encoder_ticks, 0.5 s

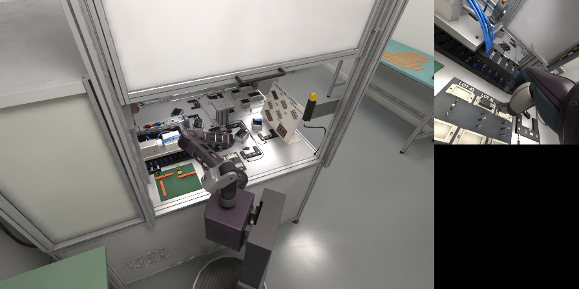R joints 104 15 108 120 -46 -63 -98, 296 -542 160, 5 -4 -100, 58 -81 6, 15, tips 13 20 104, 12 59 106, 5 36 60, -8 34 53, -18 33 47. Torso joints 731. Base. Camera -113 486 1252, 28 -67 -69, -92 -38 0
3237,2217,3282,3409,1522,1326,933,15,13,20,104,12,59,106,5,36,60,-8,34,53,-18,33,47,731,0,0,2048

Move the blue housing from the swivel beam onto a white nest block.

3398,2054,3155,3488,1250,1473,1207,15,13,20,105,12,58,106,5,36,62,-8,34,55,-18,33,48,731,0,0,2048
